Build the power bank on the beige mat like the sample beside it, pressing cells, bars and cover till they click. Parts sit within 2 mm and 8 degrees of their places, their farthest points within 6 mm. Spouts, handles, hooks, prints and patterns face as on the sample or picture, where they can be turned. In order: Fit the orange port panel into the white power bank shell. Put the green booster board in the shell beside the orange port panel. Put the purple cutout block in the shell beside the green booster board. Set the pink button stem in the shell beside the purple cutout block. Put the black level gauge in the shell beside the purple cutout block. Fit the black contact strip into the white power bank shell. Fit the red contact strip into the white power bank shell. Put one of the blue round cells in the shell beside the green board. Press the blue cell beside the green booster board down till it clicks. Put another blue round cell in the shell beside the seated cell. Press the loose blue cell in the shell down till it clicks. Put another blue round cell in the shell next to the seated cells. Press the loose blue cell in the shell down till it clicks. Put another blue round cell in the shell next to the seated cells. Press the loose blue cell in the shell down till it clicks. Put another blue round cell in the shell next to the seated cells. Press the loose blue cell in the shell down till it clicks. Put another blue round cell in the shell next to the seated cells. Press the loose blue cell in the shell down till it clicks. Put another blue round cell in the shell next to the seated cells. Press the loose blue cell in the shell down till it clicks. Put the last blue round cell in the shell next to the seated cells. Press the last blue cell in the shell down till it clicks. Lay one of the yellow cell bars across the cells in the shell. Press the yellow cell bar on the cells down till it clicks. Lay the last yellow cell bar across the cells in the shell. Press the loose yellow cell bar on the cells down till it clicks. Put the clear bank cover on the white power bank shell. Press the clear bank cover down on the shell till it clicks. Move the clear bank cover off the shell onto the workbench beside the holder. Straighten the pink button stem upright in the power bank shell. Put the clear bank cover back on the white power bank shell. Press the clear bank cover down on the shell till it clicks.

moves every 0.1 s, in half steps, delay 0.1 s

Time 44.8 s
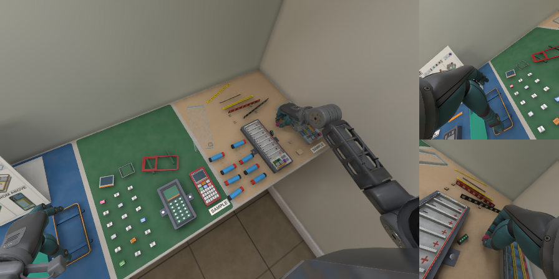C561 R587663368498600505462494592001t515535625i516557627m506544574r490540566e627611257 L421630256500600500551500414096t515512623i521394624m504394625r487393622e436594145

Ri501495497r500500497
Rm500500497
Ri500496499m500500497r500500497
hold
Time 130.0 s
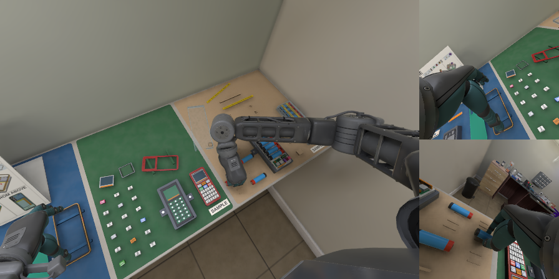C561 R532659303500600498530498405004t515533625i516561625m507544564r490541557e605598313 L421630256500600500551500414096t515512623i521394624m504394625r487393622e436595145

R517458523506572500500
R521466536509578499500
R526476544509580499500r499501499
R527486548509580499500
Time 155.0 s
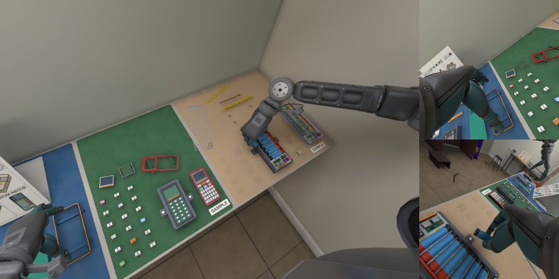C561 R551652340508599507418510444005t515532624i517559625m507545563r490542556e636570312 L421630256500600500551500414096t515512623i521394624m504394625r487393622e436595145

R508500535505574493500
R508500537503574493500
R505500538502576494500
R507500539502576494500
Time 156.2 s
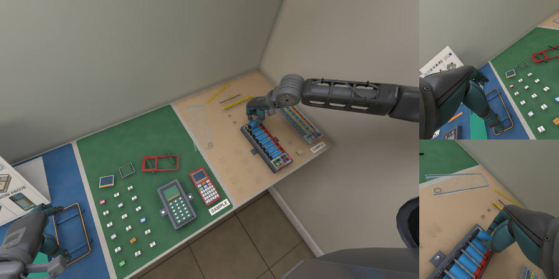C561 R556654362515597480448525581005t515532624i517559625m507545563r490542556e638570311 L421630256500600500551500414096t515512623i521394624m504394625r487393622e436595145

R500510504499524497500
R501504503501508498500
hold
hold
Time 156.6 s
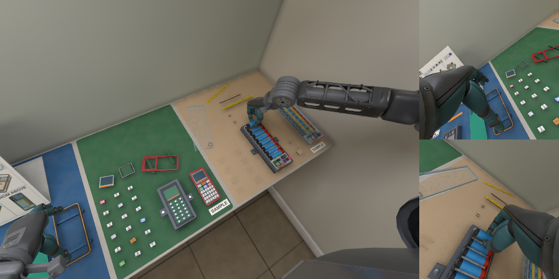C561 R556655363514597479454525585005t515532624i517559625m507545563r490542556e637572311 L421630256500600500551500414096t515512623i521394624m504394625r487393622e436595145

R503504499500500500500
R504510500
R504512500501502498500
R500510500
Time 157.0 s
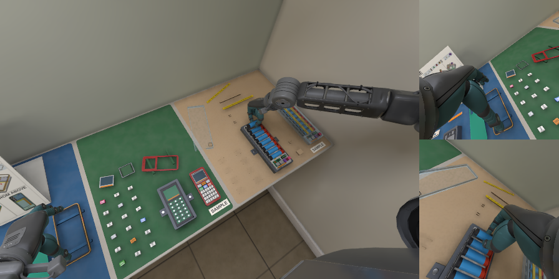C561 R557657362515597479454525585005t515532624i517559625m507545563r490542556e637572311 L421630256500600500551500414096t515512623i521394624m504394625r487393622e436595145

R498508499500500500500
R500506500
R500504500
hold
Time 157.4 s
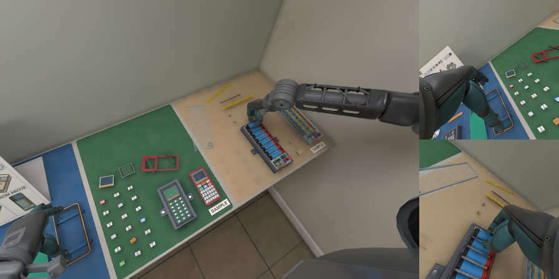C561 R557658362514597479454525585005t515532624i517559625m507545563r490542556e637573311 L421630256500600500551500414096t515512623i521394624m504394625r487393622e436595145

Rt503517495i501485495r500501500
hold
hold
R503502499t502516495i502487495
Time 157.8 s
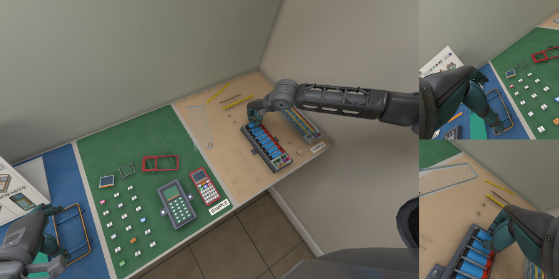C561 R556658362514597479454525585006t516531624i516558625m507545563r490543556e637573311 L421630256500600500551500414096t515512623i521394624m504394625r487393622e436595145

R503500499502500501500t501507498i501494498
R503494497509498505500t500499500i500501500
R503488497515496512500t500497500i500502500
R502484494519494513500t500497500i500502500
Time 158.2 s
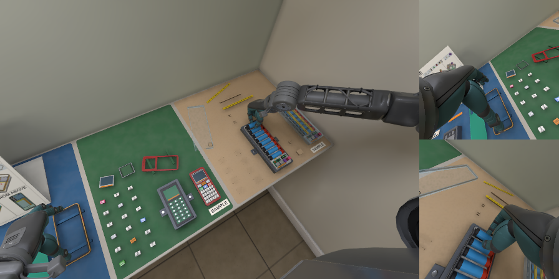C561 R557656362509599487451516586009t516529624i516561625m507545563r490543556e639570309 L421630256500600500551500414096t515512623i521394624m504394625r487393622e436595145

R502484494519494513500
R500490496512496509500t500501500i499503500m500499503r500499503
Rm500497504r500498506
Rm500499507r500497507
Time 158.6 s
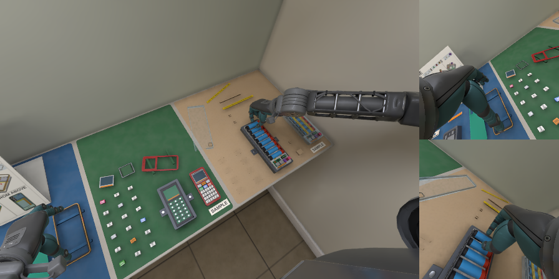C561 R557655362505600494449507586009t516529624i515563625m507543566r490542560e642567307 L421630256500600500551500414096t515512623i521394624m504394625r487393622e436595145

R500500500i500501500m500500504r500498506
R503500499501500503500t499505500i500495500m499501507r500499505
R503502499507500505500
R501502496512500507500t500505500i501495500
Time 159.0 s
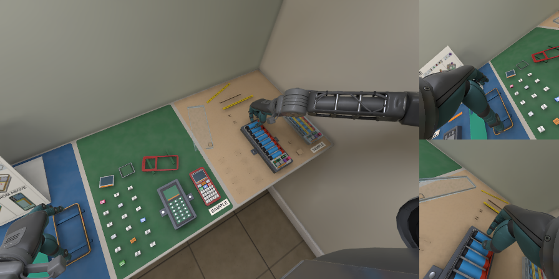C561 R557655362503600496449505586004t515532624i515560626m506543573r490540566e643566307 L421630256500600500551500414096t515512623i521394624m504394625r487393622e436595145

R501504496511500506500t500505500i501495500
R501506498t500503500i500498500
R499510502t500509497i501490497m500500499r500500499
R500518500t500501500i500498500m501500500r500500499
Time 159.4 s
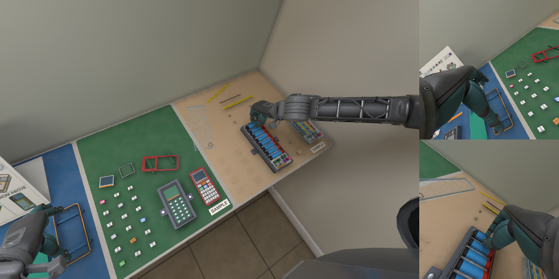C561 R557656362500600501449499586000t515538624i516555625m506543574r490540566e644566306 L421630256500600500551500414096t515512623i521394624m504394625r487393622e436595145

R501530498t501510496i502490496m500500498r500500498
R501540496t501506498i501494498m500500497r500500498
R502536494t501505498i501496498r500501498
R503530493
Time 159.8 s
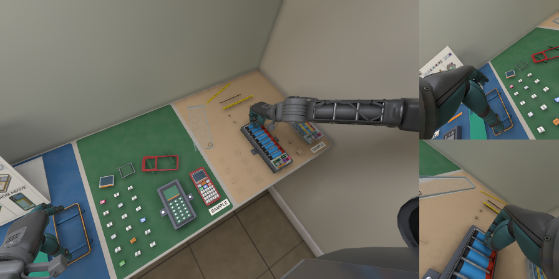C561 R556658363500600502449498586000t515537623i517552624m506543571r490540564e643569306 L421630256500600500551500414096t515512623i521394624m504394625r487393622e436594145

hold
hold
R503510493t500505499
R503494493t500502500i500499500
R502484494t500498500i500500499
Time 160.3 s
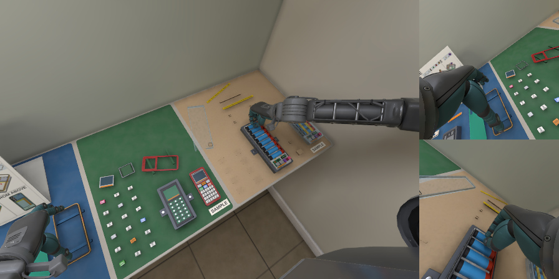C561 R557658362500600501449499586000t515539623i517553624m506543571r490541563e643568306 L421630256500600500551500414096t515512623i521394624m504394625r487393622e436595145

R501482498t500494500i500502499
R499488502t500491501i499510501m500500501r500500501
Rt500492501i499511502m500500502r500499502
Rt500494501i499510502m500500502
